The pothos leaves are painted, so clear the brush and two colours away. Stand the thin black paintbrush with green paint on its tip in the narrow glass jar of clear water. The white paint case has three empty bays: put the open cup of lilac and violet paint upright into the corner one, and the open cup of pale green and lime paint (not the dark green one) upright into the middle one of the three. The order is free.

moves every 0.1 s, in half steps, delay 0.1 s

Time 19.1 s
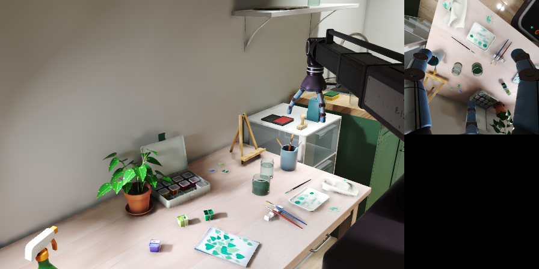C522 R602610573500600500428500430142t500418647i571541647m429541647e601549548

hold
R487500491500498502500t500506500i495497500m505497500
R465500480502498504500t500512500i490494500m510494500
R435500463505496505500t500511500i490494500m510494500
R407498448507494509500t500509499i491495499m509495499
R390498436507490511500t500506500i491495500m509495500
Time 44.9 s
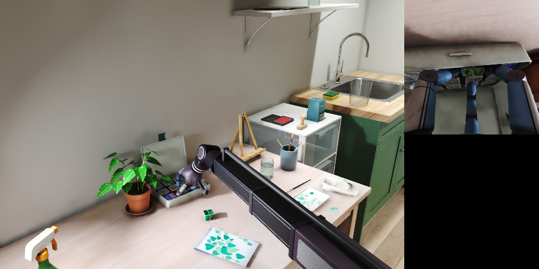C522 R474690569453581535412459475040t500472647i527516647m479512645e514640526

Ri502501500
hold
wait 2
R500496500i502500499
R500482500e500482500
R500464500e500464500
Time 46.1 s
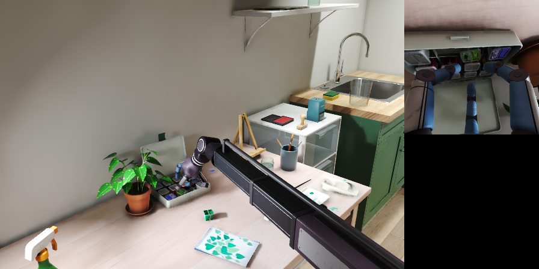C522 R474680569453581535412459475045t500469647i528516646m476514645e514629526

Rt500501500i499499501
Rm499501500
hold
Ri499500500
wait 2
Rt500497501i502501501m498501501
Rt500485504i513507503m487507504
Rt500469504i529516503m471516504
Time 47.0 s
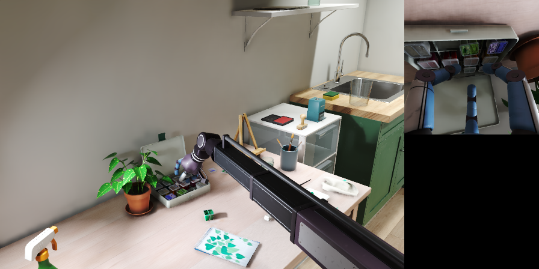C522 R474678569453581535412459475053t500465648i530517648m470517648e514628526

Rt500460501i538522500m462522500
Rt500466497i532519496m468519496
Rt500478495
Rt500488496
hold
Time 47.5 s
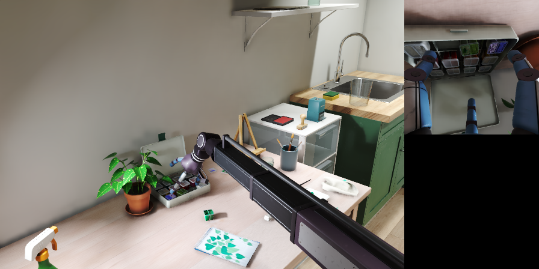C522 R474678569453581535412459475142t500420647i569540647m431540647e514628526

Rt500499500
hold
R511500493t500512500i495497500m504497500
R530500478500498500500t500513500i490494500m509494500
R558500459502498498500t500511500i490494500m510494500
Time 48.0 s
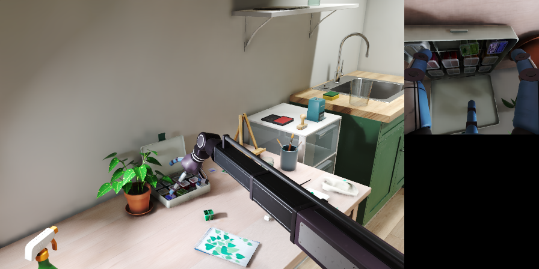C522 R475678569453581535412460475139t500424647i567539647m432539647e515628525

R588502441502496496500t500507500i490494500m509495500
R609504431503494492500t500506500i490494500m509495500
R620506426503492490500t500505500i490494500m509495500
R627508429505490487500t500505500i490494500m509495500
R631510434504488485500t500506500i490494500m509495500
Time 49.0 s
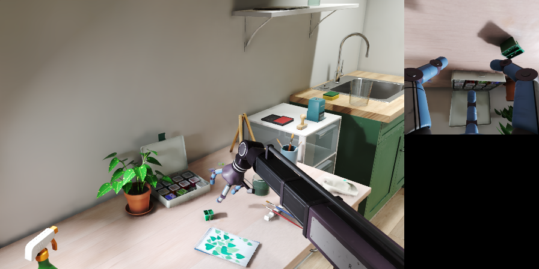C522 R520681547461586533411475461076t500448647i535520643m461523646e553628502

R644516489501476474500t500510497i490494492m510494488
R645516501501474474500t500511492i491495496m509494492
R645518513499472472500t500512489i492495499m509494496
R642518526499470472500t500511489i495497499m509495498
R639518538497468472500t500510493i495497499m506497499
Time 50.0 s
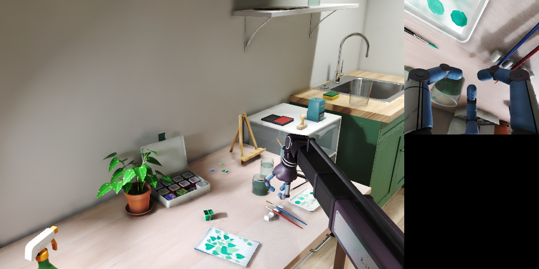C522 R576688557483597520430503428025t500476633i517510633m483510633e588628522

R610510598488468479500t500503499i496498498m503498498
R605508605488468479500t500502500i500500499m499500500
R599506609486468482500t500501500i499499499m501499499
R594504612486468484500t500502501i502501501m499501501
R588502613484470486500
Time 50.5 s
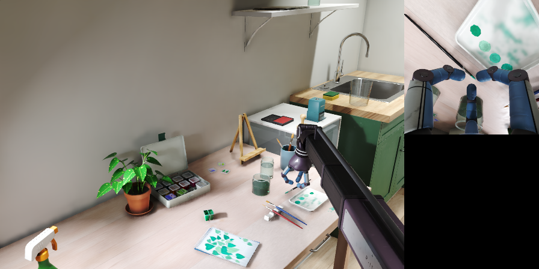C522 R597690576494599509449504414021t500479632i515509632m484509632e601628549

R574502600487474489500t500501500
R558500582489480491500
R541500560493486495500
R524500535496492496500
hold
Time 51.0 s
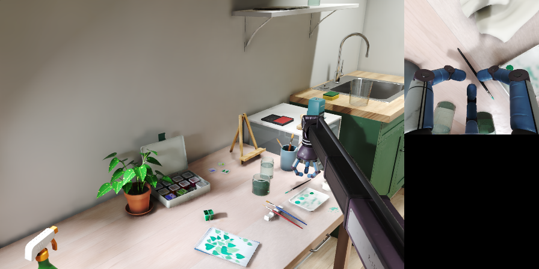C522 R610690593499600500463500407022t500481632i516509632m484510633e609628569

hold
R500500502
hold
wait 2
R500512500e500512500
R500528500e500528500
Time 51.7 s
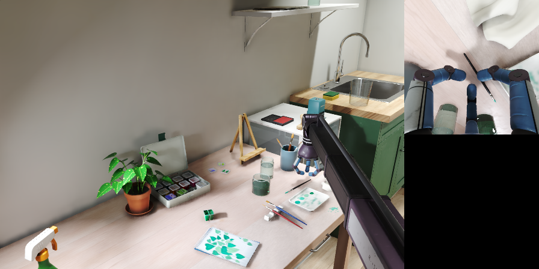C522 R611690595500600500464500407022t500481632i516509632m484510633e609629570

R500546500e500544500
R500556500e500554500
R500556500e500556500
R500542500e500542500
hold
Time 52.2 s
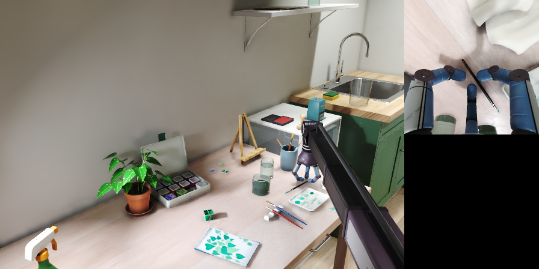C522 R611700595500600500464500407022t500481632i516509632m484510633e609638570

hold
hold
Rm499500500
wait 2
Rt500505500i496498500m504498500
hold
Ri496498500m504498500
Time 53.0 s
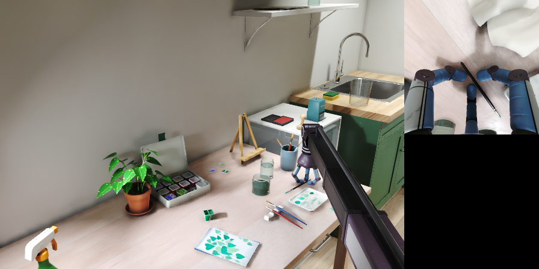C522 R611701595500600500464500407014t500485632i513508632m487508632e609639570

Rt500504500i496498500m504498500
Ri496498500m504498500
Rt500504500i496498500m504498500
Rt500504500i496498500m504498500
Rt500504500i501500500m504498500
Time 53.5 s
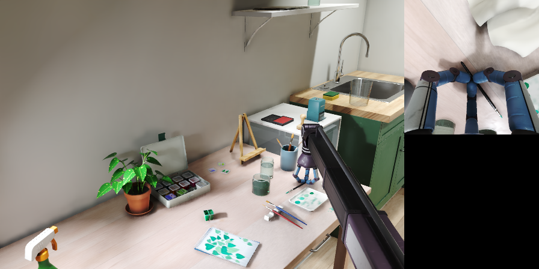C522 R611701595500600500464500407005t500490633i509506633m491505633e609639570

Rt500504500m504498500
Rt500505500m504498500
Rt500501500i499500500m501500500
R500502500t500501498i496498498m503498497
R500502500t500502497i495497497m504497496
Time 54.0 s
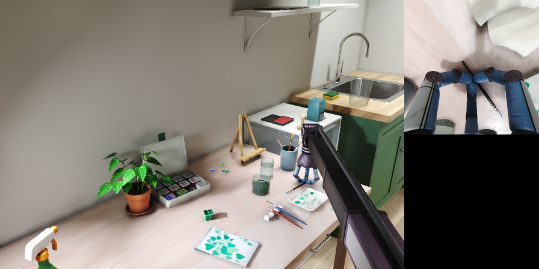C522 R611701595500600500464500407003t500492632i511506632m493504632e609639570

Rt500502498
Rm504498497
hold
hold
R500496500
R500484500e500484500
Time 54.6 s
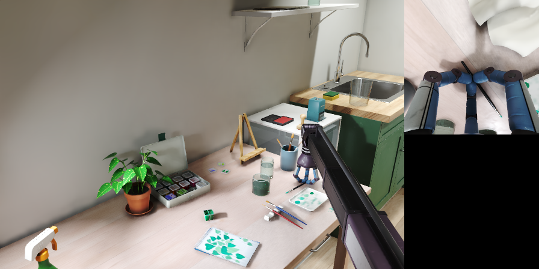C522 R611701595500600500464500407003t500492632i511506632m493504632e609639570

R500466500e500466500
R500446500e500452500
R500432500e500442500
R500426500e500440502
R500426500e500438500
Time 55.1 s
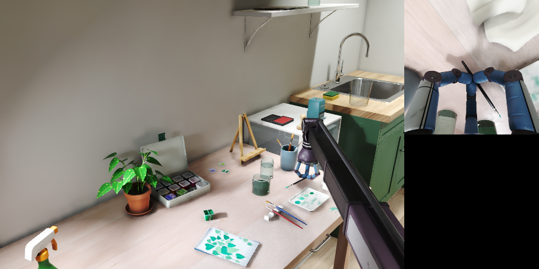C522 R611691595500600500464500407003t500492632i510505632m493504632e609630570

R500434500e500438500
R500450500e500450500
hold
hold
hold
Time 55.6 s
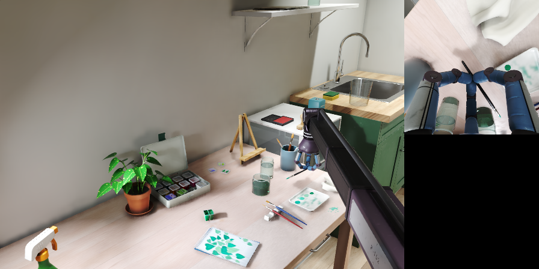C522 R611683595500600500464500407003t500492632i510505632m493504632e609622570

hold
R492498499501502492500
R484498498502504484500
R473494495507506471500
R467490494510506463500
R461484494513508456500
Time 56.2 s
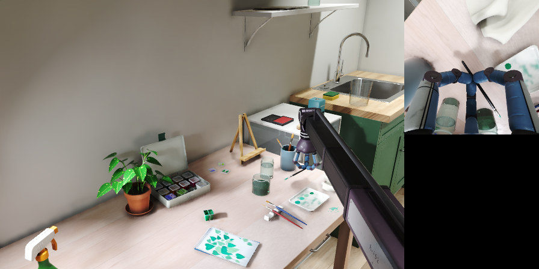C522 R609683594509600502462505408003t500492632i510505632m493504632e600622568

R457478495515508454500
R455472497517506454500
R457466497519506454500
R458458499521504455500
R456454499523504455500
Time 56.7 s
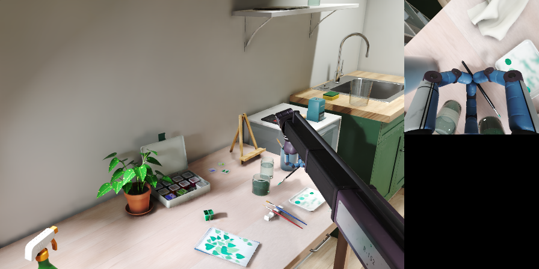C522 R601677594542590512463529412002t500492632i510505632m493503632e577622562

R456446501523502457500
R456442503525500457500
R457438507527498459500
R457434509529496458500
R457428511530496460500
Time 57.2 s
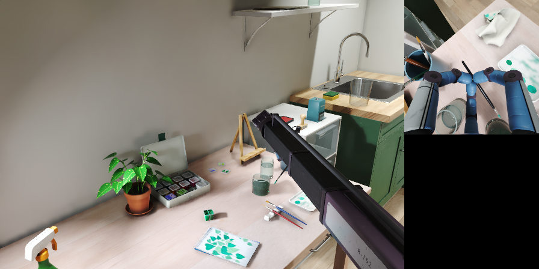C522 R594667595564573524473551418002t500492632i510505632m493503632e557622555

R455424513530494462500
R456420517532492462500
R456418521532490464500
R455416527534490464500
R454414534534488466500
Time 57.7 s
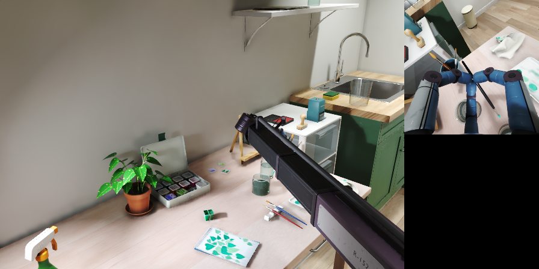C522 R585649599578545542495573432002t500492632i510505632m493503632e543622549

R453414544534486468500
R449418550531486470500
R456434553525488475500
R463452549518492482500
R476472535
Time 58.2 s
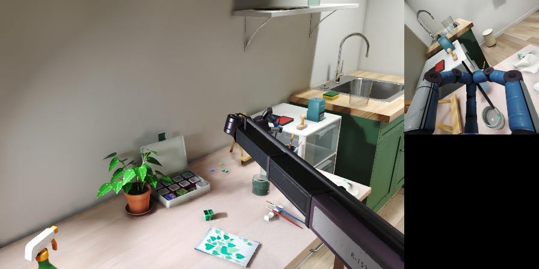C522 R576635608581522555513584447002t500492632i510505632m493503632e534622551

R486486520505496495500
hold
hold
hold
hold
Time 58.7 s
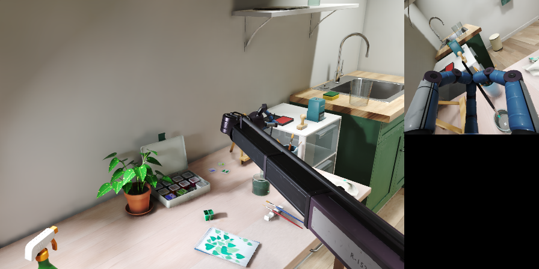C522 R574633611580518557517585450002t500492632i510505632m493503632e532622552

R500504500
R500514500e500514500
R500528500e500530500
R500546500e500542500
R500564500e500554502
R500572500e500560502
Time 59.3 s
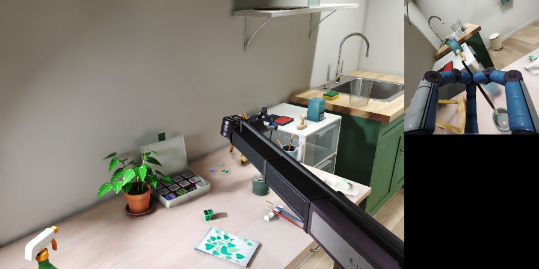C522 R574639611580518557516585450002t500492632i510505632m493503632e532627552

R500572500e500562502
R500570500e500562502
R500568500e500562500
R500566500e500562500
R500566500e500562500
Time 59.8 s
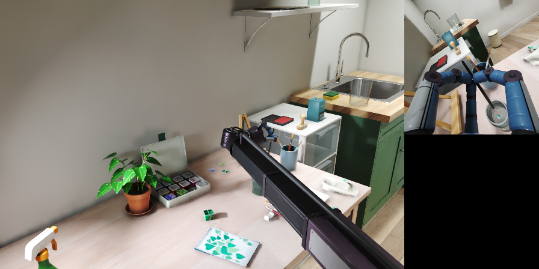C522 R574652611580520557516585449002t500492632i510505632m493503632e532640553

R500566500e500562500
R500562500e500562500
R500552500e498560500
R500536500e498544500
hold
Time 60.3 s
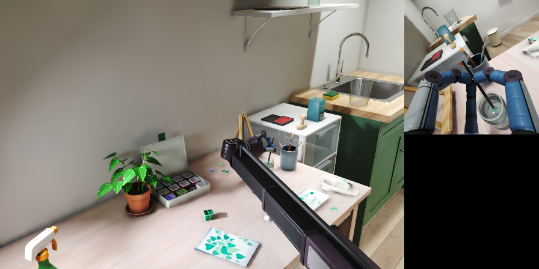C522 R574663611580518557517585450002t500492632i510505632m493503632e532652552

hold
hold
hold
hold
Rt500495500i502502500m497503500
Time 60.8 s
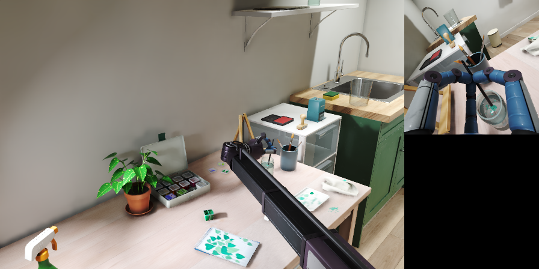C522 R574664611580518557517585450002t500492632i511505632m493503632e532653552

Rt500483503i511508502m486509502
Rt500477502i517511502m480513502
Rt500481501i516510502m482511502
hold
hold
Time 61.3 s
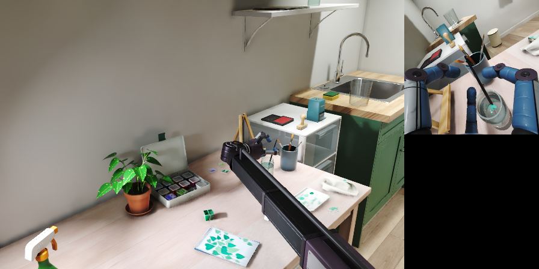C522 R574664611580518557517585450047t500468634i527516634m473515634e532653552

hold
hold
R498500498
hold
R496500496
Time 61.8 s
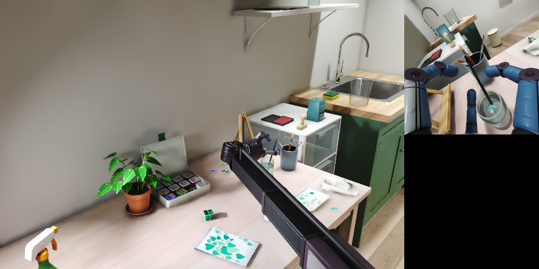C522 R574664611580518557517585450050t500467634i529517634m471516634e532653552

R496498496
R489498493
R482500486
R467500478
R454500465
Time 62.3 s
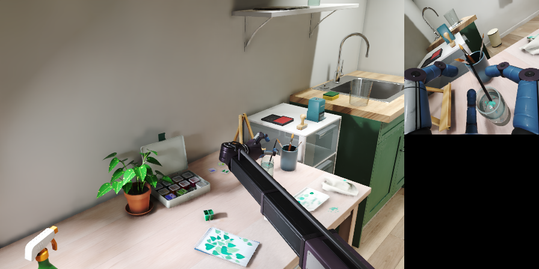C522 R571664609580518557517585450050t500467634i529517634m471516634e530653550

R436500455
R423500447
R419500445
R425500446
R439500457
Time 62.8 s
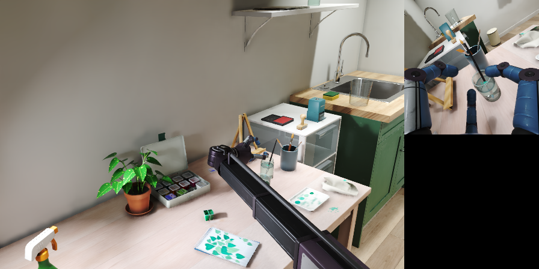C522 R557664600580518557517585450050t500467634i529517634m471516634e518653541

R456500467
R474500481
hold
hold
hold
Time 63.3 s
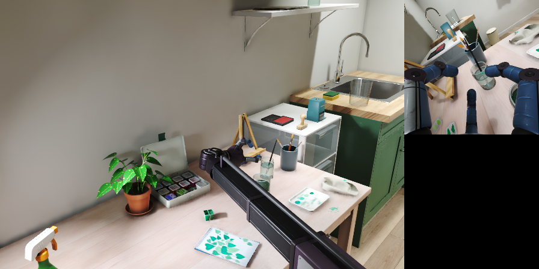C522 R552664595580518557517585450050t500467634i529517634m471516634e513653537

hold
hold
hold
hold
hold
